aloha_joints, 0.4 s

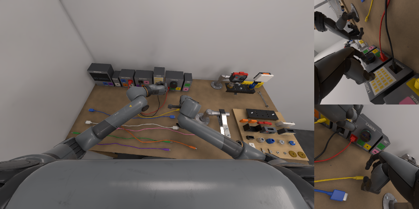R joints 5 43 -48 124 -7 -80 77, 466 -157 854, 6 2 -100, 96 -27 5, 11, tips 17 27 108, 26 65 109, 6 44 75, -13 40 67. L joints 16 29 -46 108 31 -22 -87, 592 -31 935, 94 -25 -24, 28 95 13, 14, tips 25 -24 124, 26 -75 124, 6 -35 76, -12 -33 68. Torso joints 700. Base. Head 0 58. Camera 119 0 1440, 53 0 -85, 0 -100 0
[0.287, 0.512, -0.798, 1.883, 0.546, -0.376, -1.512, 0.15, 0.025, -0.024, 0.124, 0.026, -0.075, 0.124, 0.006, -0.035, 0.076, -0.012, -0.033, 0.068, 0.086, 0.743, -0.839, 2.159, -0.128, -1.390, 1.342, 0.11, 0.017, 0.027, 0.108, 0.026, 0.065, 0.109, 0.006, 0.044, 0.075, -0.013, 0.040, 0.067, 0.700, 0.000, 0.000, 0.000, -0.001, 1.014]

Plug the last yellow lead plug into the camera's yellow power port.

[0.287, 0.512, -0.798, 1.883, 0.547, -0.375, -1.512, 0.15, 0.024, -0.025, 0.124, 0.026, -0.075, 0.125, 0.006, -0.035, 0.076, -0.013, -0.033, 0.067, 0.075, 0.731, -0.857, 2.117, -0.165, -1.355, 1.363, 0.11, 0.017, 0.027, 0.108, 0.025, 0.065, 0.109, 0.006, 0.044, 0.075, -0.013, 0.040, 0.067, 0.700, 0.000, 0.000, 0.000, -0.001, 1.014]
